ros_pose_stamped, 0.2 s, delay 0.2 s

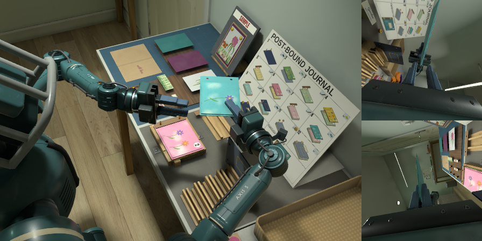R 597 36 255, -2 100 1, 0 1 -100, 4. L 480 78 254, 82 -58 0, 0 0 100, 25. Base. Camera 146 -652 1021, 29 64 -71, 92 -40 0
right_pose: {position: {x: 0.5971, y: 0.0356, z: 0.2548}, orientation: {x: -0.702, y: -0.008, z: 0.009, w: 0.712}}
right_gripper: {position: 0.0036}
left_pose: {position: {x: 0.4801, y: 0.0780, z: 0.2536}, orientation: {x: 0.628, y: 0.326, z: 0.325, w: 0.628}}
left_gripper: {position: 0.0247}
base: {forward: 0.0000, left: 0.0000, turn_left: 0.000}

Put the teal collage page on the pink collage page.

right_pose: {position: {x: 0.5970, y: 0.0356, z: 0.2550}, orientation: {x: -0.702, y: -0.009, z: 0.009, w: 0.712}}
right_gripper: {position: 0.0000}
left_pose: {position: {x: 0.4918, y: 0.0683, z: 0.2536}, orientation: {x: 0.630, y: 0.328, z: 0.326, w: 0.624}}
base: {forward: -0.0001, left: 0.0002, turn_left: 0.000}
